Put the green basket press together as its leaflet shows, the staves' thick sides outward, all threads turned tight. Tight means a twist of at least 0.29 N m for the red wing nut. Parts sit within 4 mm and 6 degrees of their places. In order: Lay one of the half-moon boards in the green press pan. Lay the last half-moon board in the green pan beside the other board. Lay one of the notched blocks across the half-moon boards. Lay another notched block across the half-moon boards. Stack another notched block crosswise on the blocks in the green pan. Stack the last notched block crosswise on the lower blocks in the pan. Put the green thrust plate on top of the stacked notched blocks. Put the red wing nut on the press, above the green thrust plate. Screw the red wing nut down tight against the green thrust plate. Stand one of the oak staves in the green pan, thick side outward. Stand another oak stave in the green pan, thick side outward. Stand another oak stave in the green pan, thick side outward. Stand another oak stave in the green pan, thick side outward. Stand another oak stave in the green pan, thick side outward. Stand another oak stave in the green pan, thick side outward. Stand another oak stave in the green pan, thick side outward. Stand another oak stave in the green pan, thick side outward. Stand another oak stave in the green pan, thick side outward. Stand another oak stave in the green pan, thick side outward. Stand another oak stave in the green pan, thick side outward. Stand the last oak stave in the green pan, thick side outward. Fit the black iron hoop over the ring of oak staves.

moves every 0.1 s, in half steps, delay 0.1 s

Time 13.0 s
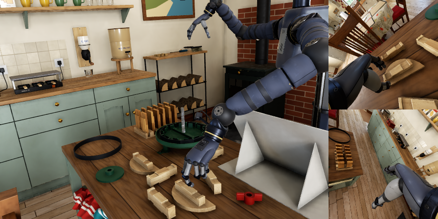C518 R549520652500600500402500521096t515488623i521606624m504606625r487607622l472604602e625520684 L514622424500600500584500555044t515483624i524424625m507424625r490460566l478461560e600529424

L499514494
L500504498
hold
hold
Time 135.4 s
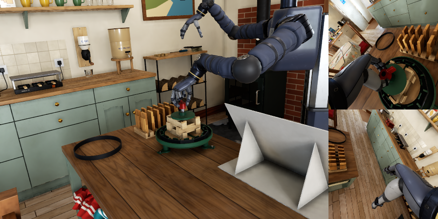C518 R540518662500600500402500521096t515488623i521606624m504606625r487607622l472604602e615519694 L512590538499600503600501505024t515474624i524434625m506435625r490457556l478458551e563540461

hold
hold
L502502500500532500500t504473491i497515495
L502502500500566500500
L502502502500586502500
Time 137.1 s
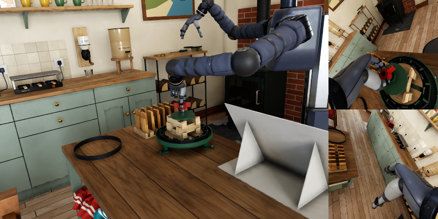C518 R540519662500600500402500521096t515488623i521606624m504606625r487607622l472604602e615519694 L511590538499600504476503403024t516474624i524434625m506435625r490457556l478458551e560534461

hold
hold
Lt500486497i499508498m500507498
L504498499t501500500i500501500m500501500
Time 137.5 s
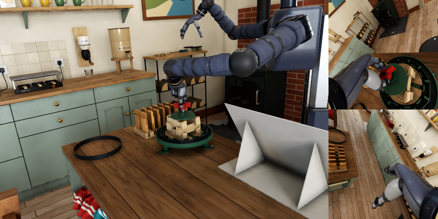C518 R540519662500600500402500521096t515488623i521606624m504606625r487607622l472604602e615519694 L511590538499600503475503403024t515474624i524434625m506435625r490457556l478458551e560535461

L504496499t500501500i500498500m500499500
L504496499t500502500i500497500m500497500
Lt501502500i500496500m500496500
Lt501506499i500492500m500492499r500501502l500501501
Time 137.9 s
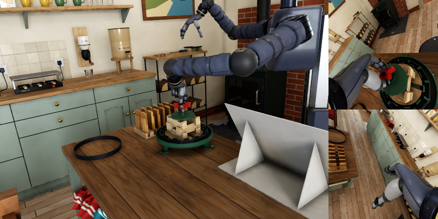C518 R540518662500600500402500521096t515488623i521606624m504606625r487607622l472604602e615519694 L512590538500600503475503403030t515477625i524432625m506432626r490457556l478458551e560534461

Lt500510499i500490500m500488499r500504504l501502505
Lt500508500m500491500r500501505l500501504
Lt499504500r500501503l500501503
L500496500m500499500r500499504l500501504
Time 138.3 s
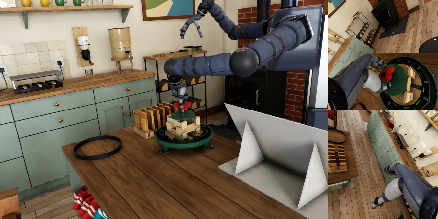C518 R540518662500600500402500521096t515488623i521606624m504606625r487607622l472604602e615519694 L512590538500600504475503403050t515486624i524422625m506421625r490459560l478460555e560534461

L500482500l501501504
L500468500r500499503l501500504
L500464500r500500502
L500470500
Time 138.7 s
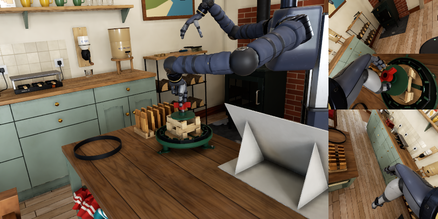C518 R540518662500600500402500521096t515488623i521606624m504606625r487607622l472604602e615519694 L512585538499600504475503403050t515486624i524421625m506420625r490458564l479461559e560532461

L500482500
Lr500501501
hold
hold
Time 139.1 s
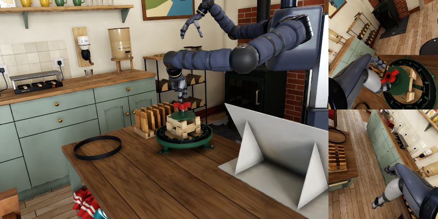C518 R540518662500600500402500521096t515488623i521606624m504606625r487607622l472604602e615519694 L512582538499600504475503403050t515486624i524421625m506420625r490459565l479461560e560532460

Lt505497501i500496500
Lt530482499i501481498m500488502r500501507l500500501
Lt550460486i502458490m500462499r498493532l500500514
Lt548440468i503446476m499441487r494453553l493479540
Lt519433456i502458475m498444477r491409534l483437537
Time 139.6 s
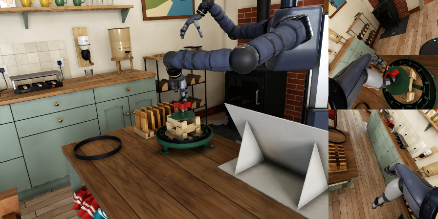C518 R540518662500600500402500521096t515488623i521606624m504606625r487607622l472604602e615519694 L512582538499600503475503403054t556461619i525390621m506395627r490459587l479462569e560532460

Lt489444461i501479483m498465479r493409502l479422512
Lt486470478i500492492m499486488r499445482l487439486
Lt493492494i498501501m500498497l496479488
Lt500508507i493522518m499523515r501504503l501494494
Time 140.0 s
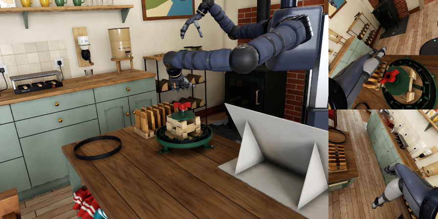C518 R540518662500600500402500521096t515488623i521606624m504606625r487607622l472604602e615519694 L512582538500600503475503403029t560398574i527358599m504349604r482362605l459382591e560532460

Lt494522514i490556529m499572518r502544517l502515509
Lt482535513i493581522m501599485r505587497l510556510
Lt469543502i498569508m503579456r507586460l516577482
Lt471536494i500537498m502535455r506550446l514559460
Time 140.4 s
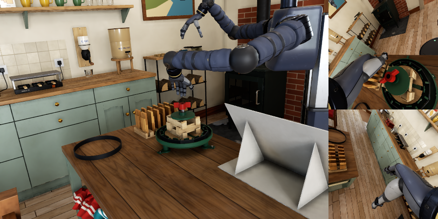C518 R540518662500600500402500521096t515488623i521606624m504606625r487607622l472604602e615519694 L512582538499600503475503403000t547424589i516425629m504439610r486431614l466420603e560532460

Lt481523493i501515497m501507478
Lt490511496i500507498m500501493
Lt497502498l501500495
L504504511498500500500t498502499i500502499
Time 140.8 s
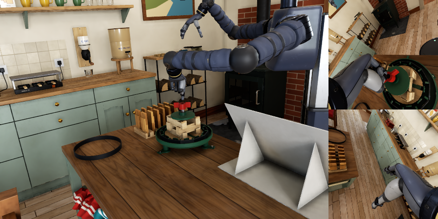C518 R540518662500600500402500521096t515488623i521606624m504606625r487607622l472604602e615519694 L512582538499600504475503403000t523454582i517451625m506456575r490460566l477462561e560532460

L514508534494500499500i500501500
L515520540494500499500t499501499
L509536527t499501499
L513536504
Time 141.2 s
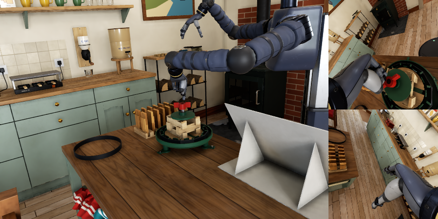C518 R540518662500600500402500521096t515488623i521606624m504606625r487607622l472604602e615519694 L514585544500600500475500403000t522455581i517452625m506456575r490460566l478462560e558534464

L526518477500500500500
L529504458
L517500448e525488461
L499500449
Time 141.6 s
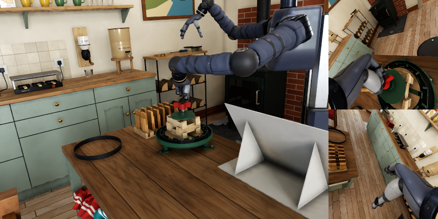C518 R540518662500600500402500521096t515488623i521606624m504606625r487607622l472604602e615519694 L519589539500600500475500403000t521456580i517451625m506456575r490460566l478462560e562533458

L477500453
L463502462
L451502476
L449500497i501503499
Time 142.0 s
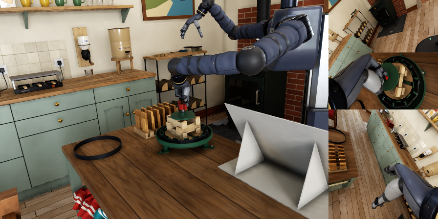C518 R540518662500600500402500521096t515488623i521606624m504606625r487607622l472604602e615519694 L514589530500600500475500403000t521456580i517450625m506456575r490460566l478462560e563533457

L450500517i501503499
L459502534i500503499
L472502546i500503499
L491502552i500501500e476498537
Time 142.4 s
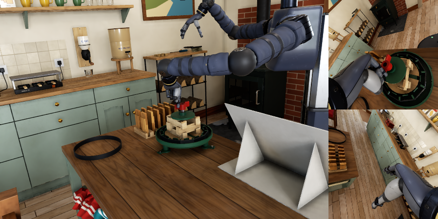C518 R540518662500600500402500521096t515488623i521606624m504606625r487607622l472604602e615519694 L504590534500600500475500403000t521456580i518455623m506456575r490460566l478462560e556535466

L510500553i499497501
L528500544i499498501
L544502531
L553502513i499497501
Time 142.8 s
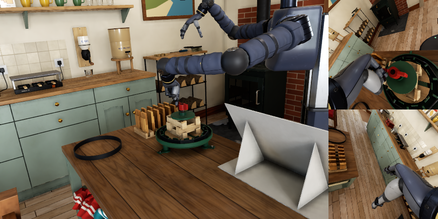C518 R540519662500600500402500521096t515488623i521606624m504606625r487607622l472604602e615519694 L507590544500600500475500403000t521456580i518456623m506456575r490460566l478462560e555534468

L554502496i499495502
L549500477i499495502
L535500459
L519502450
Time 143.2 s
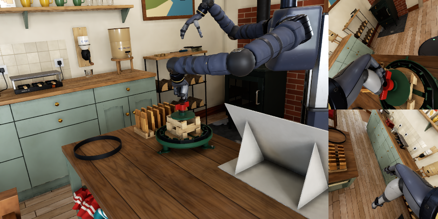C518 R540519662500600500402500521096t515488623i521606624m504606625r487607622l472604602e615519694 L517590542499600500475500403000t521456580i517449625m506456575r490460566l478462560e561534460

L501502447i500501500e521490470
L481500451i500501500e509488484
L464500458i500502499
L455502476i500504499
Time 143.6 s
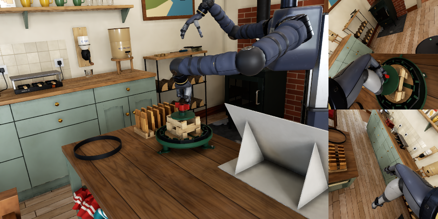C518 R540518662500600500402500521096t515488623i521606624m504606625r487607622l472604602e615519694 L516590532500600500475500403000t521456580i516447626m506456575r490460566l478462560e563533456

L448502493i500503499
L448500514i500503499
L455500531i501505498
L471500544i500502499
